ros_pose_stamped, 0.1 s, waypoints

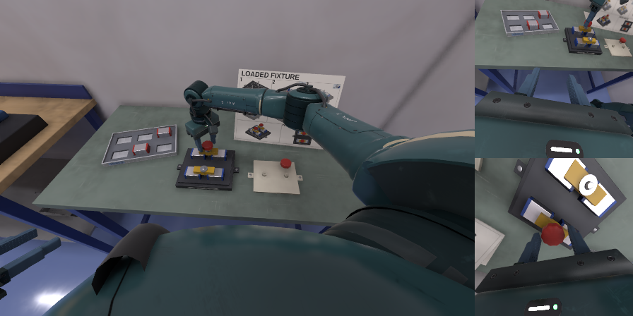R 570 -134 97, 0 1 -100, -33 94 1, 53. L 359 278 201, 61 -56 -56, -67 -74 0, 54. Base. Head -26 50. Camera 99 -34 569, 58 -28 -76, -44 -90 0
right_pose: {position: {x: 0.5702, y: -0.1345, z: 0.0965}, orientation: {x: -0.168, y: 0.986, z: 0.003, w: 0.001}}
right_gripper: {position: 0.0533}
left_pose: {position: {x: 0.3586, y: 0.2779, z: 0.2009}, orientation: {x: 0.823, y: -0.318, z: 0.438, w: 0.171}}
left_gripper: {position: 0.0538}
base: {forward: 0.0000, left: 0.0000, turn_left: 0.000}
head: {pan: -0.457, tilt: 0.869}

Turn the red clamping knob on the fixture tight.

right_pose: {position: {x: 0.5701, y: -0.1343, z: 0.0955}, orientation: {x: -0.166, y: 0.986, z: 0.003, w: 0.001}}
right_gripper: {position: 0.0303}
left_pose: {position: {x: 0.3584, y: 0.2772, z: 0.2005}, orientation: {x: 0.823, y: -0.318, z: 0.438, w: 0.171}}
base: {forward: 0.0000, left: -0.0002, turn_left: 0.001}
head: {pan: -0.445, tilt: 0.866}
